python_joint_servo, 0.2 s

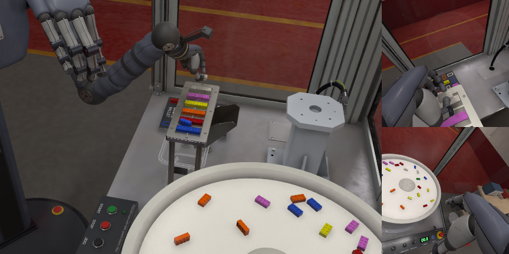R joints 118 10 -80 65 -102 94 -126, 610 -10 1381, 0 0 -100, 100 0 0, 96, tips 15 -12 123, 21 106 124, 4 106 125, -13 107 122, -28 104 102. L joints 15 6 27 122 -46 -113 78, 376 517 1019, 32 24 -91, 60 -80 0, 4, tips 18 -33 107, 18 -59 108, 6 -45 63, -10 -43 57, -22 -41 51. Torso joints 784. Base. Camera 1146 -297 1721, -55 56 -62, 68 73 6
right.servo_j([2.062, 0.176, -1.391, 1.135, -1.773, 1.643, -2.204])
right.gripper.move(0.096)
right.move_thumb(0.015, -0.012, 0.123)
right.move_index(0.021, 0.106, 0.124)
right.move_middle(0.004, 0.106, 0.125)
right.move_ring(-0.013, 0.107, 0.122)
right.move_little(-0.028, 0.104, 0.102)
left.servo_j([0.264, 0.107, 0.474, 2.133, -0.806, -1.965, 1.368])
left.gripper.move(0.004)
left.move_thumb(0.018, -0.033, 0.107)
left.move_index(0.018, -0.059, 0.108)
left.move_middle(0.006, -0.045, 0.063)
left.move_ring(-0.010, -0.043, 0.057)
left.move_little(-0.022, -0.041, 0.051)
torso.move(0.784)
base.move(0.000, 0.000, 0.000)

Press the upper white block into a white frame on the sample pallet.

left.gripper.move(0.000)
left.move_thumb(0.018, -0.036, 0.105)
left.move_index(0.019, -0.055, 0.105)
left.move_middle(0.007, -0.045, 0.064)
left.move_ring(-0.011, -0.043, 0.057)
left.move_little(-0.022, -0.041, 0.052)
